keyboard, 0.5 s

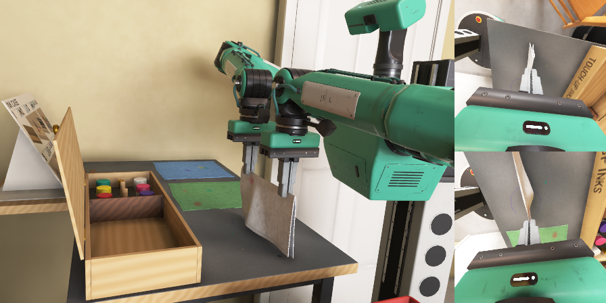R 67 214 854, 0 100 0, -93 0 -36, 2. L 132 214 696, 0 100 0, -93 0 -36, 2. Base. Camera 351, 1 20 98, 100 -6 0

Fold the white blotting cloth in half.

R> x2 L> x2
